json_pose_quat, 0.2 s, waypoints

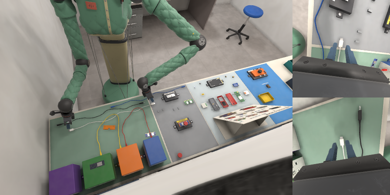R 757 -268 891, 33 -23 -92, -90 -39 -22, 27. L 546 362 891, 13 37 -92, 94 23 23, 27. Base. Camera 1122 243 1949, -49 6 -87, 4 100 5
{"right": {"position": [0.757, -0.268, 0.891], "rotation": [0.004, 0.807, -0.554, 0.205], "gripper": 0.027}, "left": {"position": [0.546, 0.362, 0.891], "rotation": [0.060, -0.588, -0.783, -0.192], "gripper": 0.027}, "base": [0.000, 0.000, 0.000]}

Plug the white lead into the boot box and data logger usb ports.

{"right": {"position": [0.761, -0.266, 0.881], "rotation": [0.035, 0.805, -0.559, 0.196]}, "left": {"position": [0.550, 0.364, 0.881], "rotation": [0.086, -0.585, -0.788, -0.172]}}
